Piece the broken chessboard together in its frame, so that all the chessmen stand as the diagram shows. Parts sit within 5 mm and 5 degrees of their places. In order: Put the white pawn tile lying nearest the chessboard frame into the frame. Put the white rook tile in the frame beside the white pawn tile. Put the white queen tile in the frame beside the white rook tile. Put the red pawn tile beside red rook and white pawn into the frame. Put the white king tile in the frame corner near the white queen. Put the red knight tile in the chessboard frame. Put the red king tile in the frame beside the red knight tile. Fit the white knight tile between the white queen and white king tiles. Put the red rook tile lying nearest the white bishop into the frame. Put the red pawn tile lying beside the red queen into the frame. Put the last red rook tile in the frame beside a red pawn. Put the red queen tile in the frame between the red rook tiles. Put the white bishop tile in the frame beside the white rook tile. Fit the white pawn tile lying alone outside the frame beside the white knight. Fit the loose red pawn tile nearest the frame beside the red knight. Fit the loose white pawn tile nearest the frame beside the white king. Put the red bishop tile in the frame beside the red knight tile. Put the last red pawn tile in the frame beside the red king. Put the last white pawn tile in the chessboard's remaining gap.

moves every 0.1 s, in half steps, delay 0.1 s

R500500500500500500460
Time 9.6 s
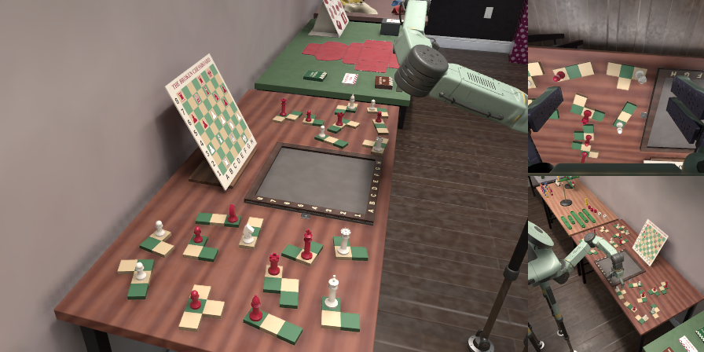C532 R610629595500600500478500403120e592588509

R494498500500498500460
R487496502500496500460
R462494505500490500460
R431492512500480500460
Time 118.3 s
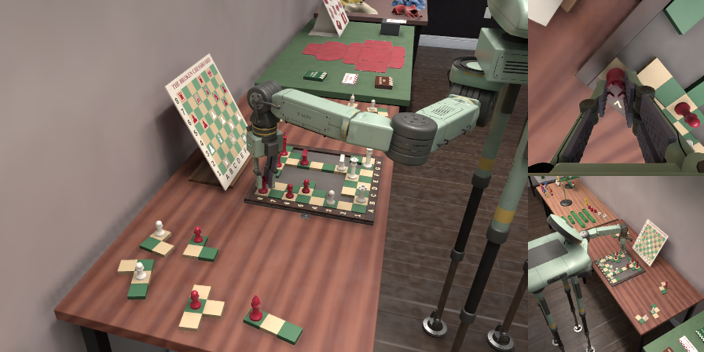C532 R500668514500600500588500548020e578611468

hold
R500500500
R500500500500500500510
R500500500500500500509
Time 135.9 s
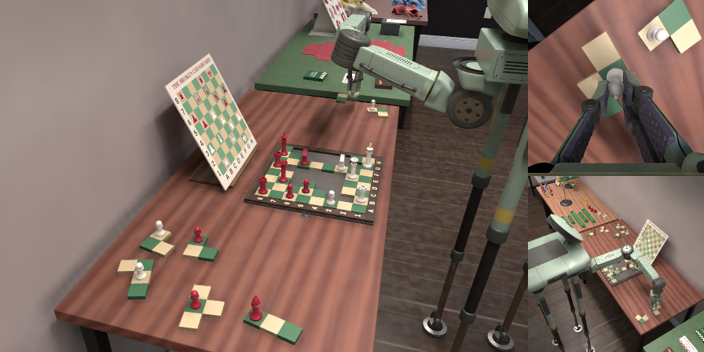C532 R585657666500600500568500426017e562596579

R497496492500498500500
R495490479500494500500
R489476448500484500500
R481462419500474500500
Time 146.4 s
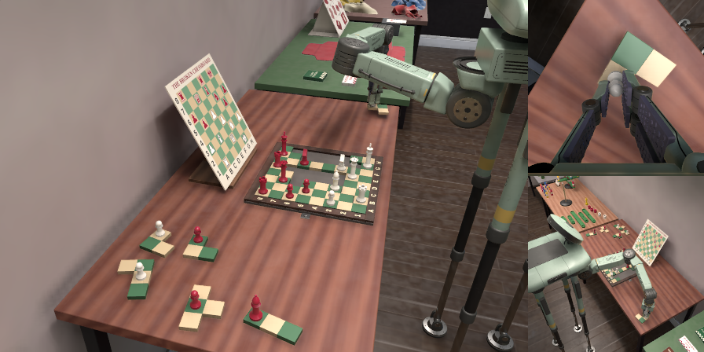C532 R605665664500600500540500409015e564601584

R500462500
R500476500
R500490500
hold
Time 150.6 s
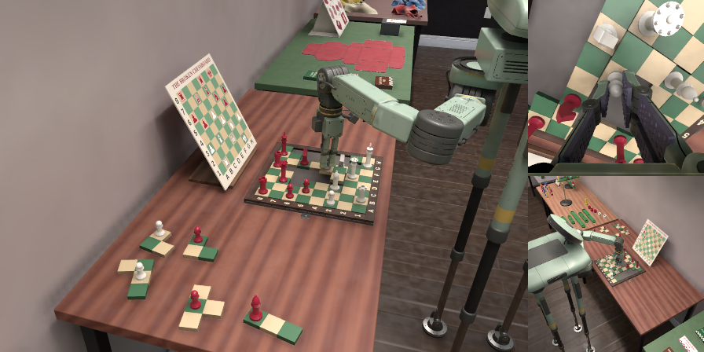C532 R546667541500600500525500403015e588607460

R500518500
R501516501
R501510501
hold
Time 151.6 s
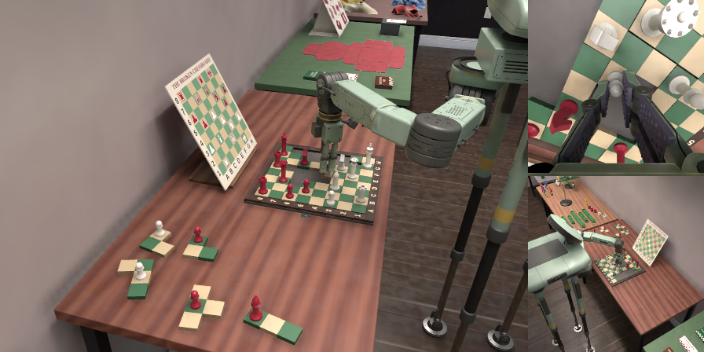C532 R546670541500600500525500403017e587608460

hold
hold
hold
R500494500
R500488500
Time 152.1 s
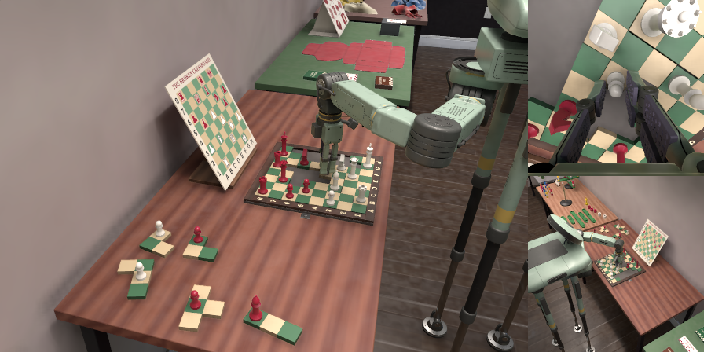C532 R546670541500600500525500403025e587608460

R500468500
R500442500
R500424500
R500418500
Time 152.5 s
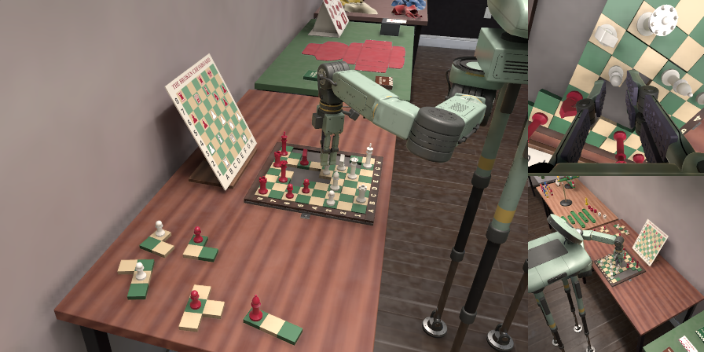C532 R546659541500600500525500403025e588603461

R500434500
R500458500
R500482500
R500494500
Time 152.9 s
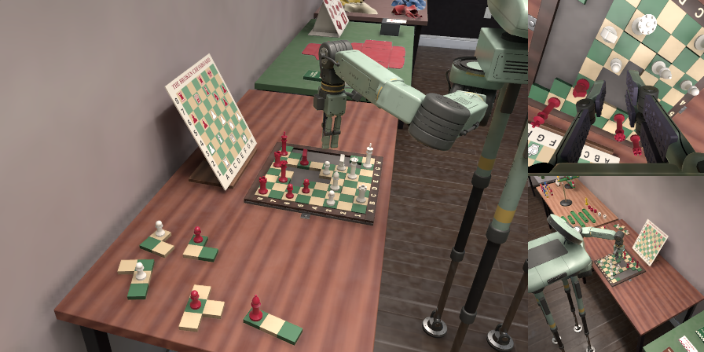C532 R546649541500600500525500403025e589598462

hold
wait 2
B501502500
B501506500
B502511500
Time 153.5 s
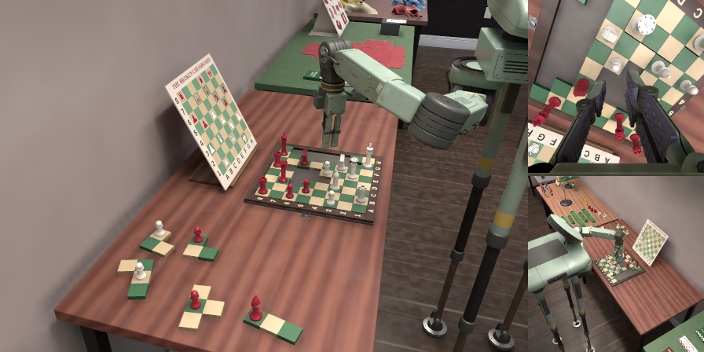C532 R545649540500600500525500403025e588598461

B503515500
B505520500
B506524500
B506527500
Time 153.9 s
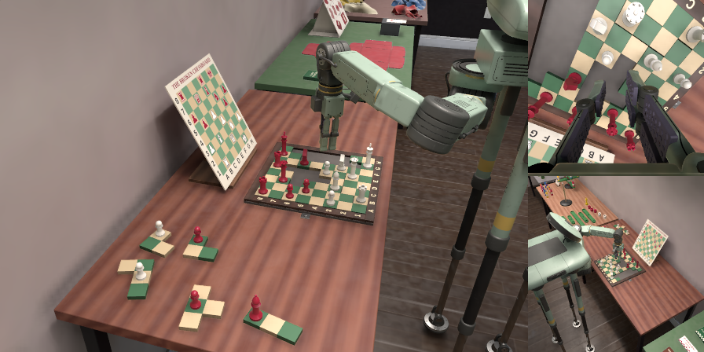C532 R542649534500600500525500403025e584598453

B506531500
B507534500
B508537501
B509538501
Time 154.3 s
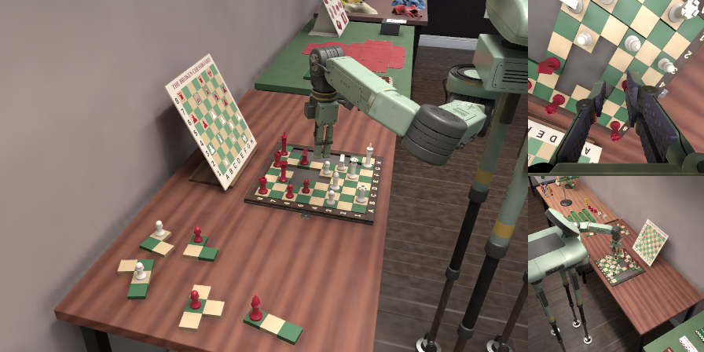C532 R537649523500600500525500403025e580598444

B510541500
B509542500
B509543500
B510543500
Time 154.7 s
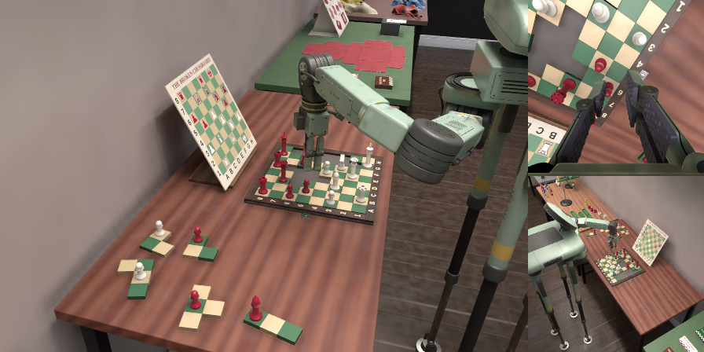C532 R528649504500600500525500403025e570598423

B510544500
B510544500
B510543501
B509541501
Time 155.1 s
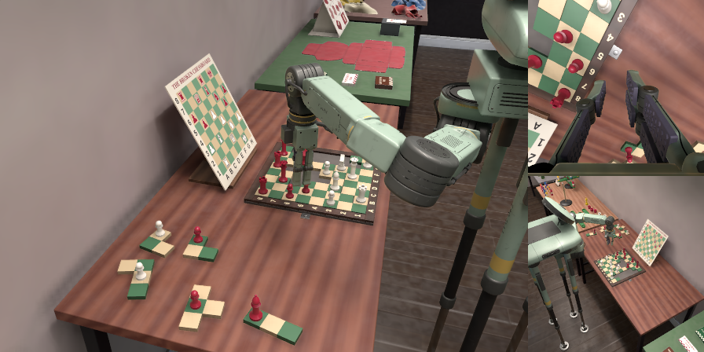C532 R521649489500600500525500403025e564598410

B508540500
B508539500
B508535500
B508532500
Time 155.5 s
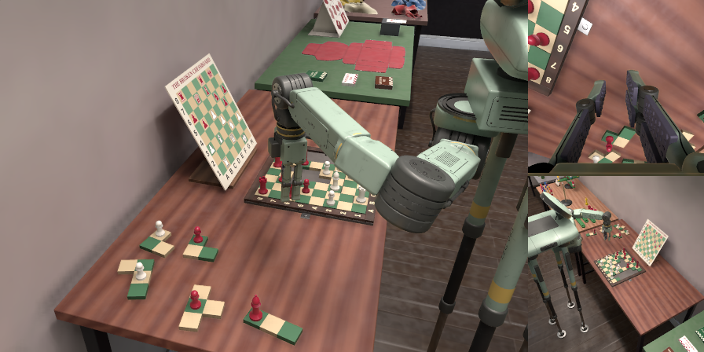C532 R513649470500600500525500403025e555598390

B507529500
B505525500
B505522500
B504518500
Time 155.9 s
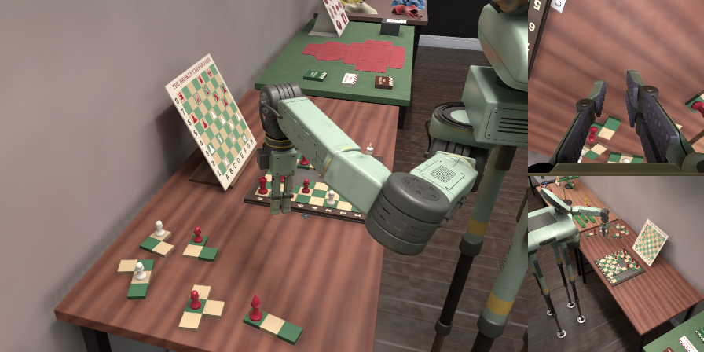C532 R507649459500600500525500403025e550598380

B503513500
B502509500
hold
hold
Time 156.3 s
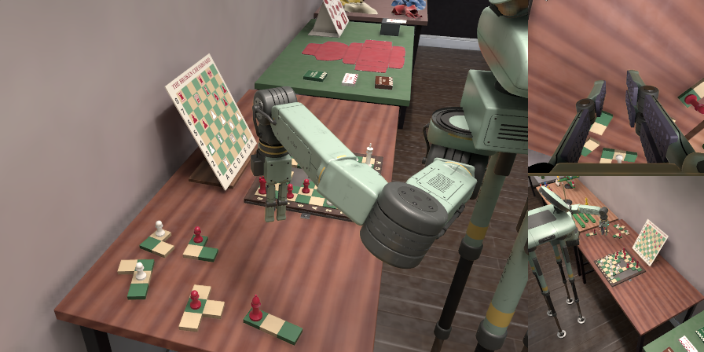C532 R505649454500600500525500403025e548598376

hold
hold
hold
R493498502500502500510
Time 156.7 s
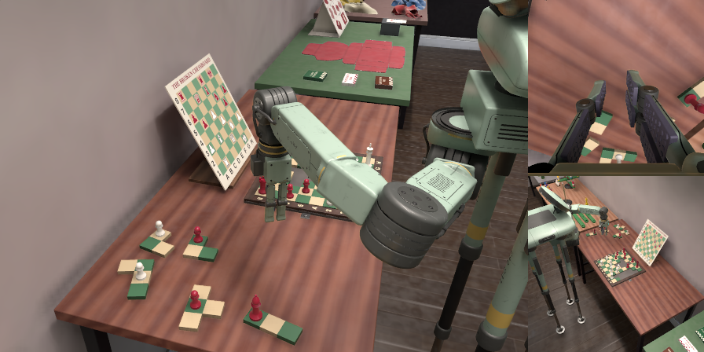C532 R505649455500600500525500403025e548598376

R483496503500506500500
R458492510500512500500
R433492516500520500500
R404498523500528500500
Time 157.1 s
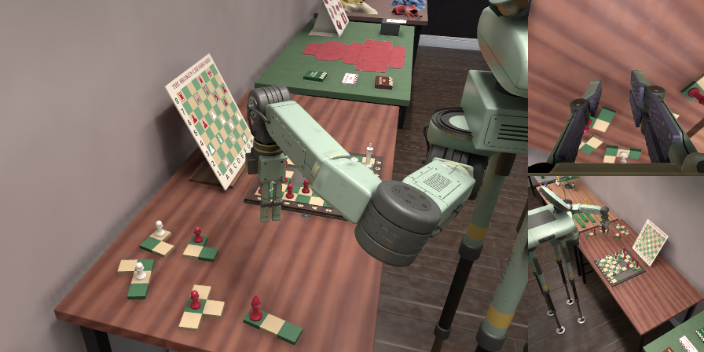C532 R501648455500600500520500402035e545598378

R390508526500532500500
R383528528500534500500
R386548528500534503500
R399560526500530503500
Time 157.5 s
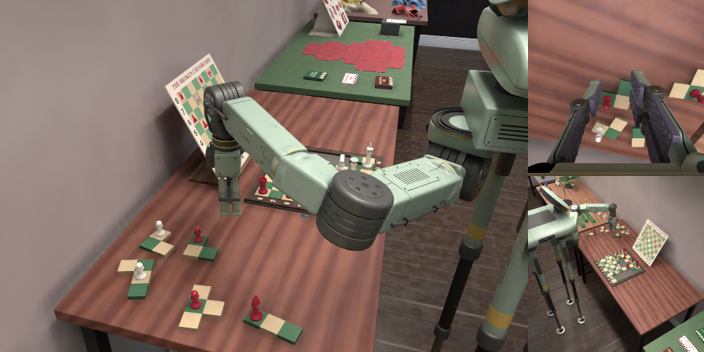C532 R475651461501600500495500400035e528603393

R417560521500524503500
R448542511500514503500
R473524505500508503500
R489510500
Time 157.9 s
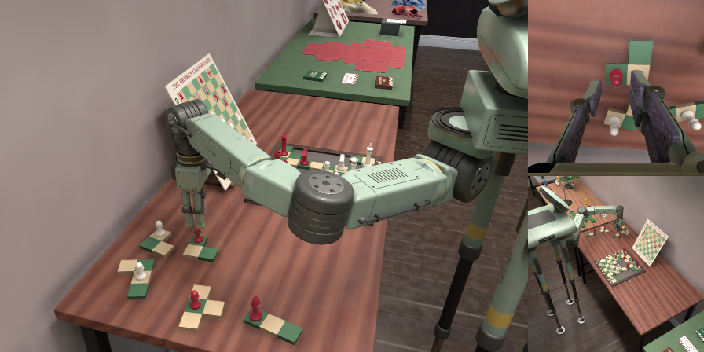C532 R460662465501600500480500402035e522608400

hold
hold
hold
hold
R500510500
